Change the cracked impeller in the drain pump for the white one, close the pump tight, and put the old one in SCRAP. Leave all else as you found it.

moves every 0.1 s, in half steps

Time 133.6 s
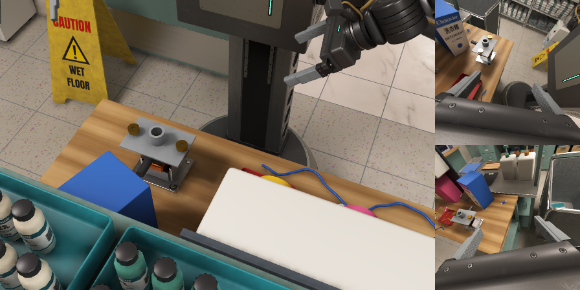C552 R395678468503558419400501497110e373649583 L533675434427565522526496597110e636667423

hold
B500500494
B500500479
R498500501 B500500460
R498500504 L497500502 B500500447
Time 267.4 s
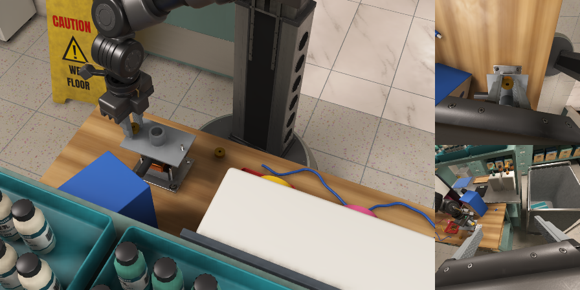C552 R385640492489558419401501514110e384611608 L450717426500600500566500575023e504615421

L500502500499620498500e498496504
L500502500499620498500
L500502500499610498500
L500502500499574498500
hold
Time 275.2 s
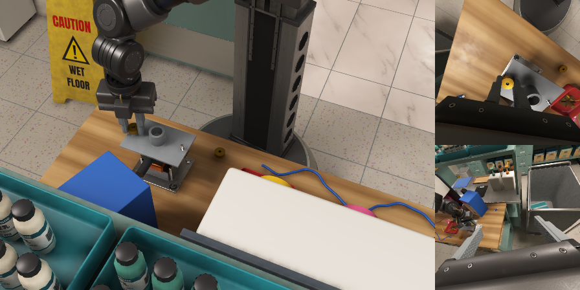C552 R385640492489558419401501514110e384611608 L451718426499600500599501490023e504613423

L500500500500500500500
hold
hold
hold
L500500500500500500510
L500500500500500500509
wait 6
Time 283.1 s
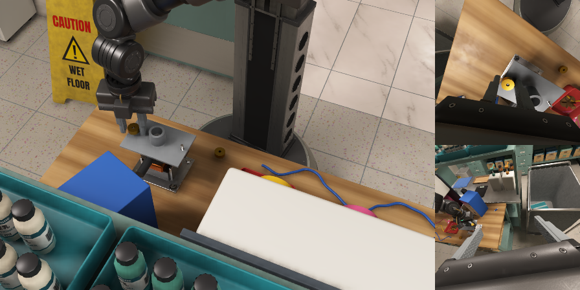C552 R385640492489558419401501514110e384611608 L450718426499600500599501490032e504613422

L502500499500438500500
L500500500500398500500
L502500499500378500500
L502500499500376500500
L500500500500376503500
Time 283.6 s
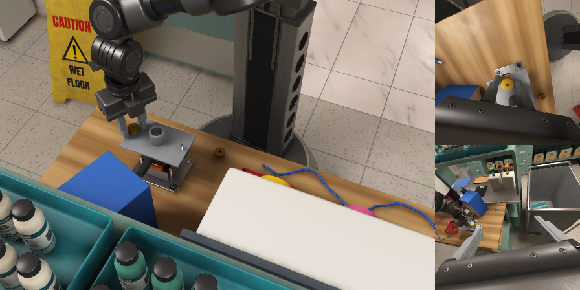C552 R385640492489558419401501514110e384611608 L451718426500600500577500564032e505619419

L500500500498376501500
L500500500500374500500
L500500500500376500500
L500498500498374501500e503512495
L502500499498376501500e502502499
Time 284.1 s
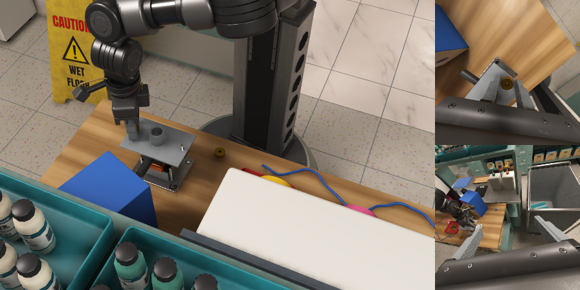C552 R385640492489558419401501514110e384611608 L450718426500600500480500598032e506626416

L500500500500376500500e502500499
L500500500501374502500e502500499
L500498500500376500500
L502500499498376501500e500498500
L500500500498376501500e500500500
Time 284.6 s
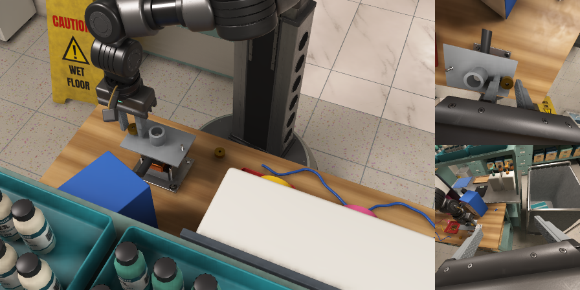C552 R385640492489558419401501514110e384611608 L450718426500600500404500529032e507627416

L501500502500378500500e500498500
L501500502501376502500e500500500
L500498500500376500500e500500500
L500500500500374500500e500500500
L500500500500374500500e500502500
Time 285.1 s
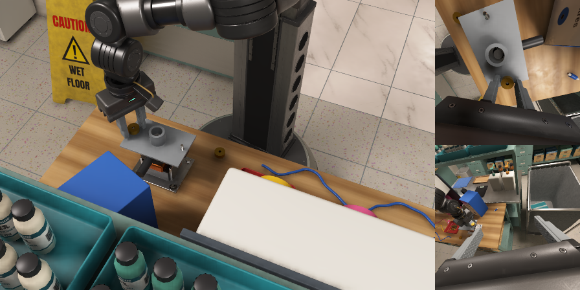C552 R385640492489558419401501514110e384611608 L450718426500600500428500431032e506627416

L500500500498374501500e500498500
L501500502498392501486
L501498502500438500500
hold
hold
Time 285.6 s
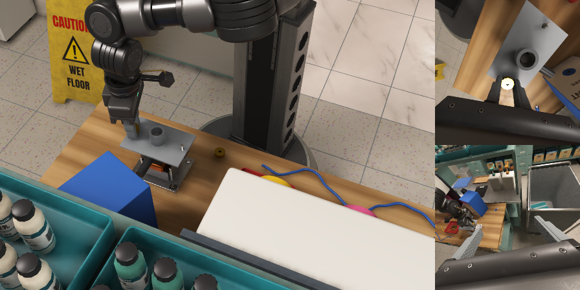C552 R385640491489558419401501514110e384611608 L451718426500600500491500400024e507628416

hold
hold
L500500500500518500493e500488503
L500500500500562500500
L500500500500602500504
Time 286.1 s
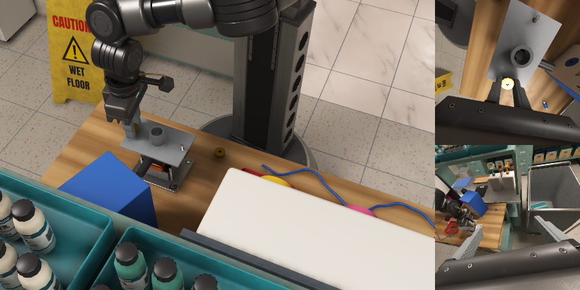C552 R385640492489558419401501514110e384611608 L451718426500600500465500406023e506626416

L500500500500622500500
L500500500502624499500e494464515
L500500500502624499500
L500500500500624497500
L500500500499624498500
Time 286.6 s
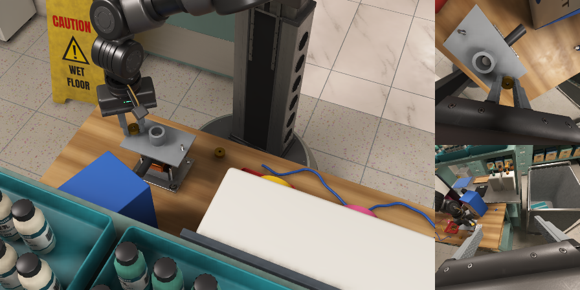C552 R385640492489558419401501514110e384611608 L451718426500600500401500486023e505618419

L500500500499624498500
L500500500500624500500e495486509
L500500500500622500500e498498501
L500500500499622498500e499506498
L500500500499624498500e498502501
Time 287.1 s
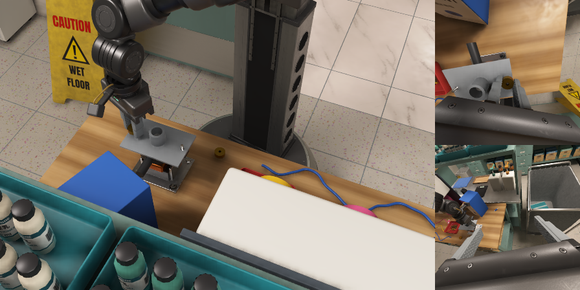C552 R385640491489558419401501514110e384611608 L451718426500600500440500580023e504615421

L500500500499626498500e497500502
L500500500500624497500e498502501
L500500500500624497500e498502501
L500500500500624500500e497500502
L498500501500624500500e498498501
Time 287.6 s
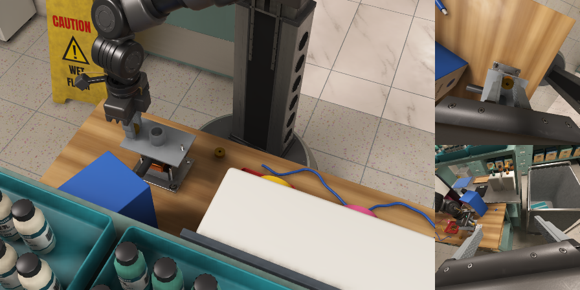C552 R385640492489558419401501514110e384611608 L451718426500600500541500591023e504615421

L498500501500626500500e500500500
L498500501500626500500e500500500
L498500501500624497500e498502501
L498500501500626497500
L500500500502608499500
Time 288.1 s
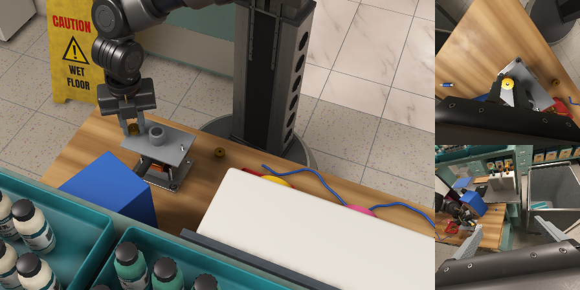C552 R385640491489558419401501514110e384611608 L451718426500600500600500508023e504615422

L500500500500564500500
hold
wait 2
L501500502500500500510
L501500502500500500509
hold
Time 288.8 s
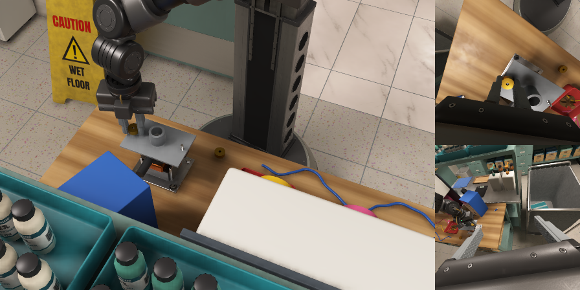C552 R385640492489558419401501514110e384611608 L451718426500600500599500490023e503613423

hold
hold
L500500500
L500500500500496500500
L500500500500460500500
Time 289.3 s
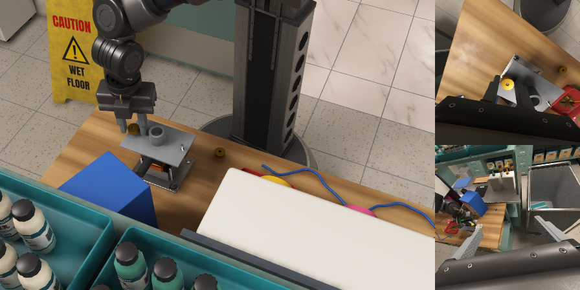C552 R385640492489558419401501514110e384611608 L451718426500600500600500492032e503613423

L500500500500416500500
L500500500500384500500
L502500499500376500500
L500500500498376501500
L500500500498376501500
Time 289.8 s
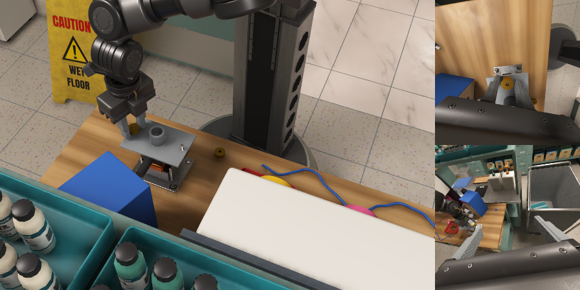C552 R385640492489558419401501514110e384611608 L451718426500600500562500579032e505620419

L500500500498376501500
L500500500501376502500
L500500500501376502500
L502500499500374500500e502512496
L500500500498376501500e498502501
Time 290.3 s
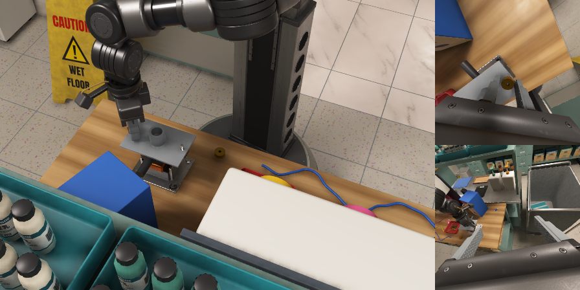C552 R385640491489558419401501514110e384611608 L451718426500600500460500592032e507627416

L500500503498376501500e500498500
L501500502500376500500e500500500
L500498500500374500500e498500501
L500500500500376500500e498500501
L500500500500376500500e502502499
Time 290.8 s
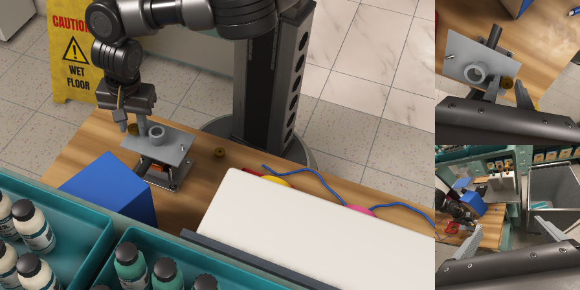C552 R385640492489558419401501514110e384611608 L450718426500600500400500509032e506627416

L502500499500376500500e500500500
L500500500498376501500e502502499
L500498500498376501500e502500499
L501500502501374502500e500500500
L502500499501374502500e500498500
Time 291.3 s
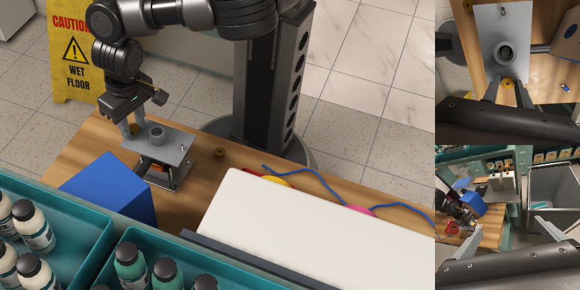C552 R385640492489558419401501514110e384611608 L450718426500600500444500417032e507627416

L502500499500378500480e500496500
L500500500500414500500
L501500502500458500500
L500500500
hold
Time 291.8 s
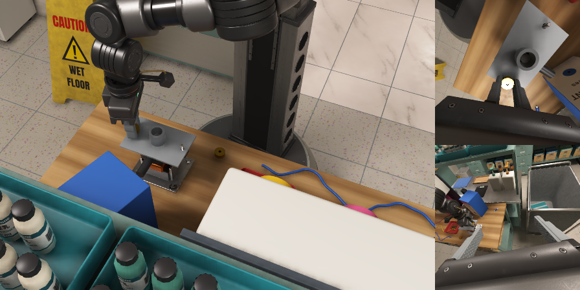C552 R385640492489558419401501514110e384611608 L451718426500600500491500400023e507627416

hold
L500500500500542500500e498482507
L500500500500584500500
L500500500500608500500
L500500500500608500500
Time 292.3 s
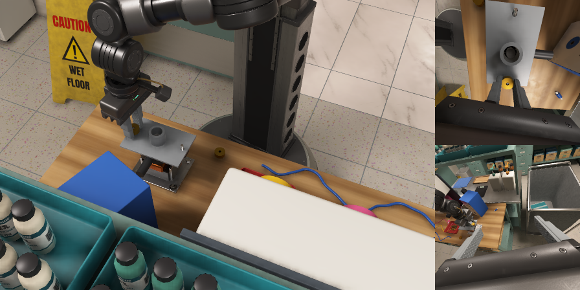C552 R385640492489558419401501514110e384611608 L451718426500600500441500420023e506623417

L500500500500610500500
L500500500500610500500e491470515
L500500500499610498500
L500500500499608498500
L500500500499608498500
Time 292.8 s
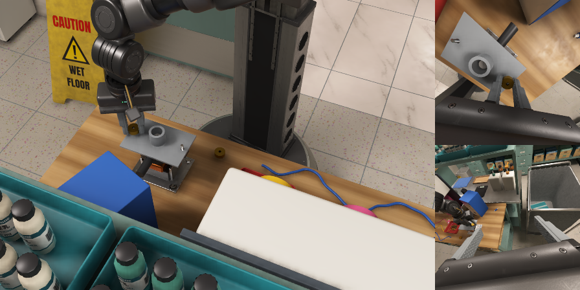C552 R385640492489558419401501514110e384611608 L451718426500600500400500501023e504617420

L500500500499608498500e496490508
L500500500500608497500e498502501
L500500500500608497500e500508497
L500500500500608497500
L500500500500608500500e498500501
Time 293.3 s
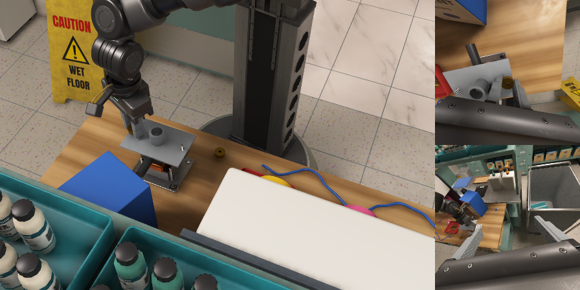C552 R385640492489558419401501514110e384611608 L451718426500600500441500581023e504616421

L500500500500608500500e498500501
L500500500500608500500e500500500
L500500500499610498500e498502501
L500500500499610498500
L498500501499608498500e500502500
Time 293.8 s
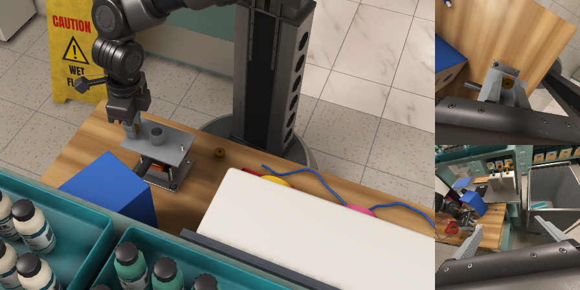C552 R385640491489558419401501514110e384611608 L451718426500600500531500595023e504615421

L498500501500604500500
L498500501500578500500
L498500501500550500500e498500501
L498500501500532500500e502512493
L498500501500528500500
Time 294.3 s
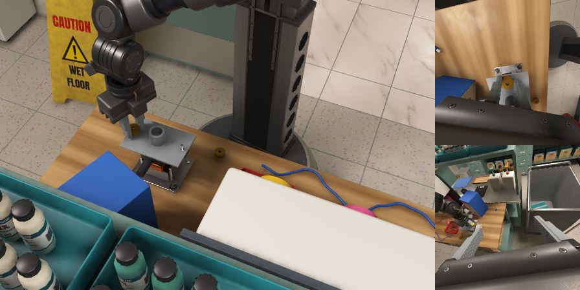C552 R385640491489558419401501514110e384611608 L451718426500600500575500567023e504615421

L498500501500528500500
L498500501500528500500
L498500501500528500500
L500500500500528500500e500500500
L500500500500522500500
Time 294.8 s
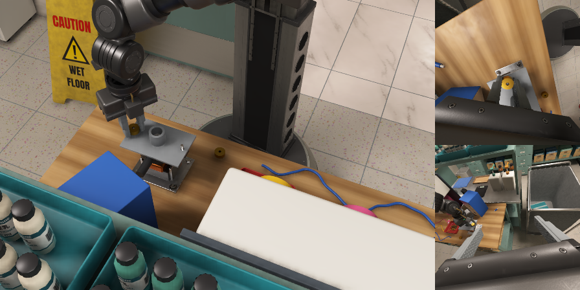C552 R385640492489558419401501514110e384611608 L451718426500600500588500548023e504615422

L500500500500516500500e502506496
L500500500500500500500e500500500
hold
hold
hold
hold
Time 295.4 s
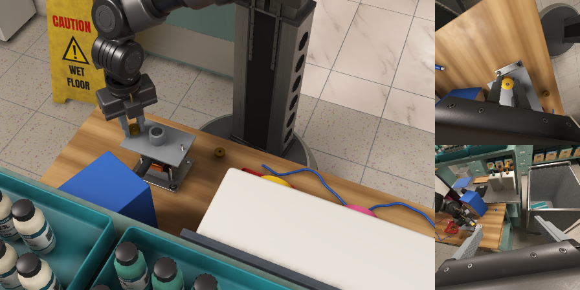C552 R385640492489558419401501514110e384611608 L451718426500600500589500547023e504615421

L500500500500498500517
hold
hold
hold
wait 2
L502476499
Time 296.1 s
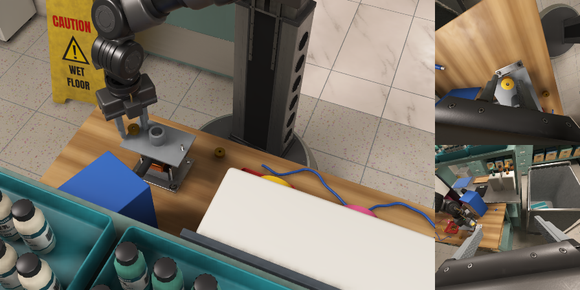C552 R385640492489558419401501514110e384611608 L451718426500600500588500547040e504615421

L503450500500496500500
L511422501500476500500
L527414504500452500500
L551430503500430500500
L572458504500414500500
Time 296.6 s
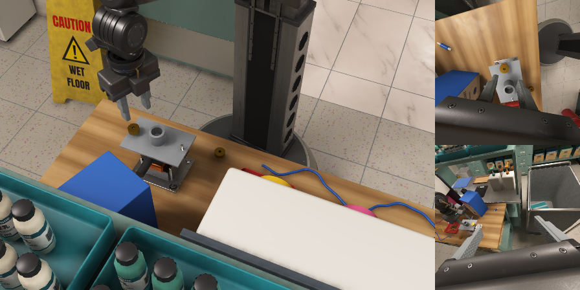C552 R384640492489558419401501514110e384611608 L455702426500600500571500570040e512604419

L585492504500402500500
L588514504501394502500
L586532505501390502500e561530451
L579540506500390500500e552532459
L576546506502388499500e545538464
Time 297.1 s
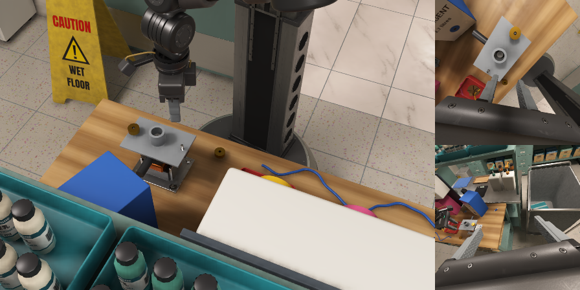C552 R385640491489558419401501514110e384611608 L476705428499600500489500599040e528609407

L573552505500388500500
L573562505500390500500
L571572505500392500500
L559580504501402502500
L544584504500420500500
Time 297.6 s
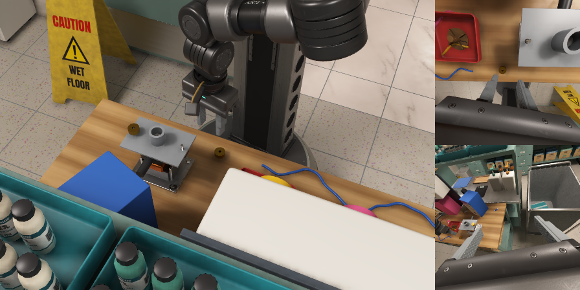C552 R385640492489558419401501514110e384611608 L494721429500600500414500552040e538624398

L525574503500450500500
L511556501500476500500e498542497
L503532500500492500500
hold
hold
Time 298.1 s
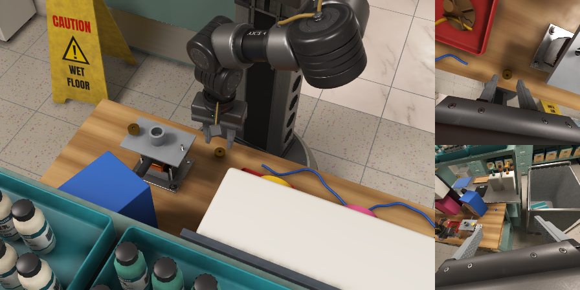C552 R385640492489558419401501514110e384611608 L497733429500600500404500530040e538633397

hold
L503514500500502500500
L501530502
L502544503500502500500
L500542500500502500500
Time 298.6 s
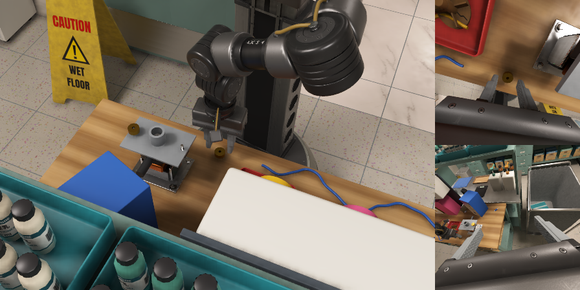C552 R385640492489558419401501514110e384611608 L497739430500600500405500531040e538637397

L501538502
L500528500
L500516500
hold
L500500500
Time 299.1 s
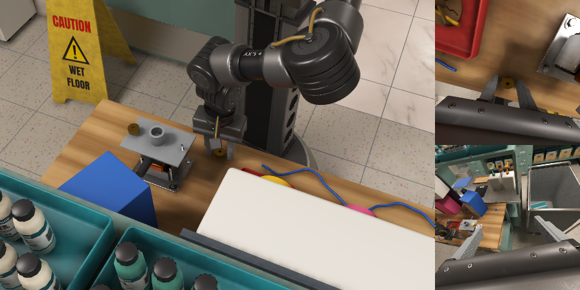C552 R385640492489558419401501514110e384611608 L497744429500600500405500531040e537643397

L500500500501500502473
hold
L500500500500500500500
hold
hold
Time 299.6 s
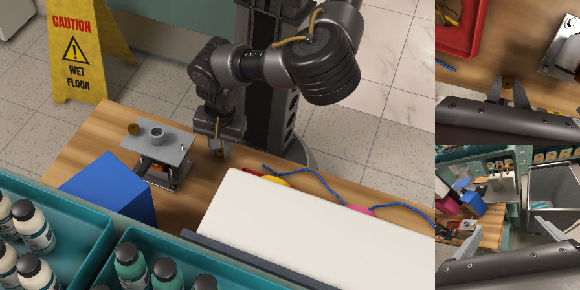C552 R385640492489558419401501514110e384611608 L497744429500600500405500531023e538643397

hold
hold
hold
L502476499
L500452500500494500500
L499430498500460500500
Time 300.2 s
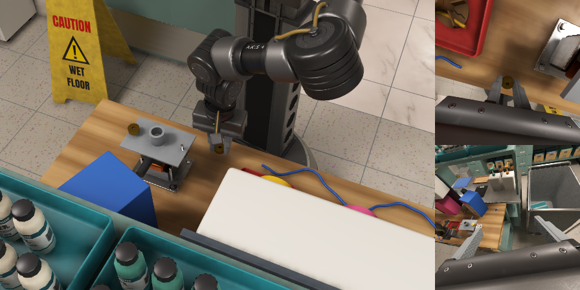C552 R385640491489558419401501514110e384611608 L497739429500600500404500528023e538639397

L497422500500422500500e509438498
L496422495500398500500
L492430493500390500500
L491440492500388500500
L487444490500388500500e508460504
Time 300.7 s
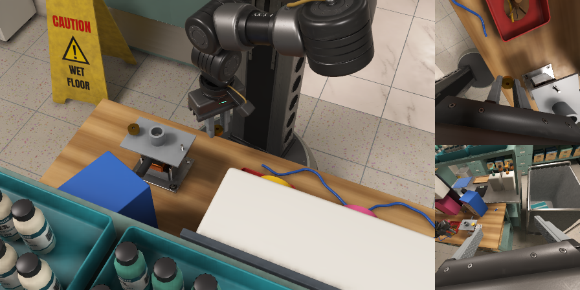C552 R385640492489558419401501514110e383611608 L496721428500600500417500444023e541627397

L484448487500386500500e499444511
L480452485500386500500e497442512
L472454481498388501500
L466464476500388500500
L459474468501388502500e486488508
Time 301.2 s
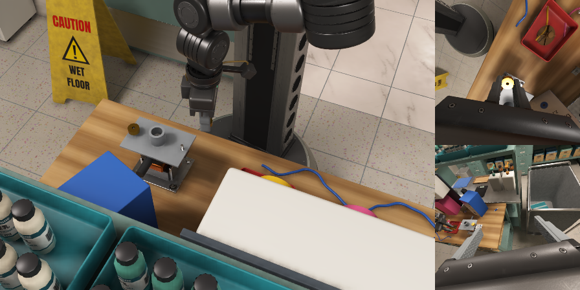C552 R385640492489558419401501514110e384611608 L489710423500600500500500400023e540617399

L452484462501388502500e477480513
L446496458498400501500e467492513
L448506460498416501500e465510510
L462520472498448501500
L480528485500478500500
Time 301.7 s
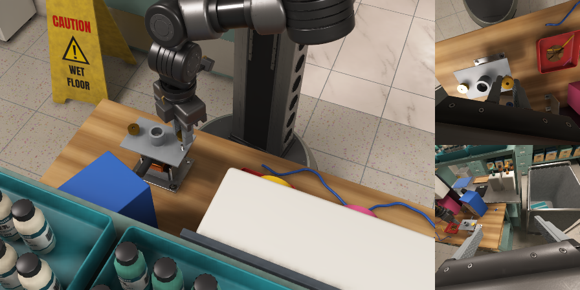C552 R384640492489558419401501514110e384611608 L478711415500600500564500423023e533617402

L493522495
hold
hold
hold
L500500500
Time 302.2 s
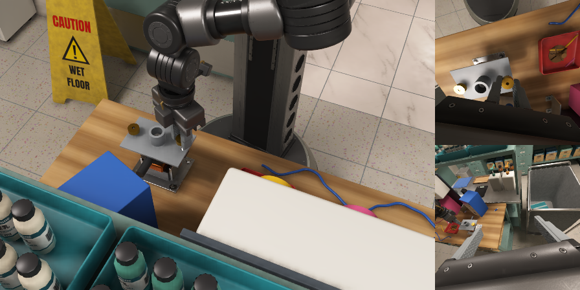C552 R385640492489558419401501514110e384611608 L477713414500600500564500423023e532619402

L500502500
L499506498
L499508498
L500510500
L501510502
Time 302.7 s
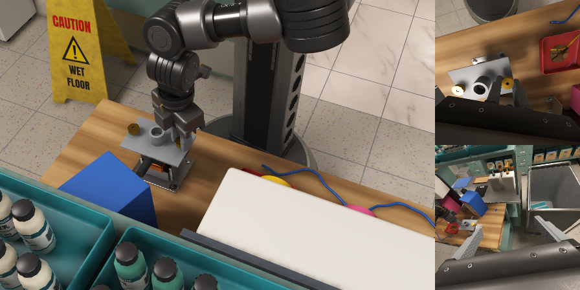C552 R385640492489558419401501514110e384611608 L477715414500600500564500423023e531620402

L501510502
L500510500
L500510500
L500508500
hold
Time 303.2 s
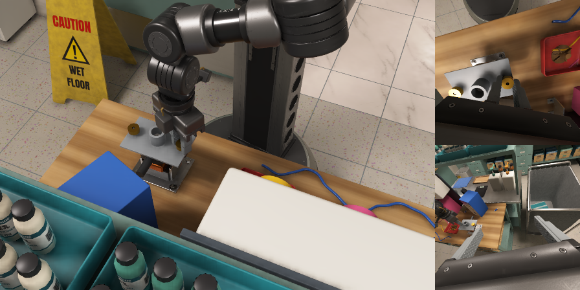C552 R385640492489558419401501514110e384611608 L477717414500600500564500423023e531622401

hold
L500502500500546500500
L500502500500594500500e495480507
L500502500500620500500
L500502500500624500500
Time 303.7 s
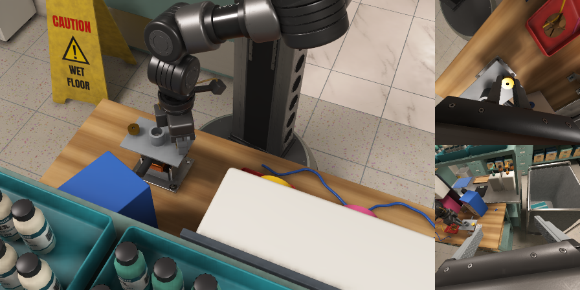C552 R385640492489558419401501514110e384611608 L477717414500600500509500400023e530619402

L500502500500624500500e495474509
L500502500500624500500
L500502500499622498500
L500502500499622498500e489478512
L500502500500622500500
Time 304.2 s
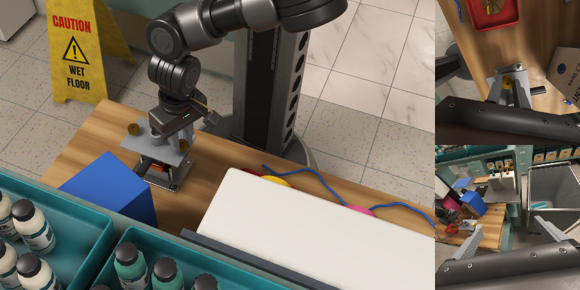C552 R385640492489558419401501514110e384611608 L477717414500600500417500444023e528614405

L500500500500624500500e495490507
L500500500499622498500
L500500500499624498500e498500501
L500500500499624498500
L500500500500622497500e496502501
